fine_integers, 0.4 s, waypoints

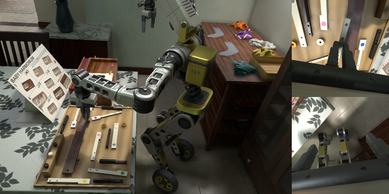R 370 -162 334, 0 0 -100, 0 -100 0, 110. L 290 552 128, 0 1 -100, 94 35 0, 9. Base. Camera -300 1083 824, 37 -71 -60, -86 -50 6
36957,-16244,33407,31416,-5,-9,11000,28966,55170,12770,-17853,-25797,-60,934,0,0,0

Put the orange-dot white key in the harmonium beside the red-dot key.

36963,-16250,33393,31421,-6,-12,11000,36403,44325,18486,-23103,-21269,-14,24,4,1,1
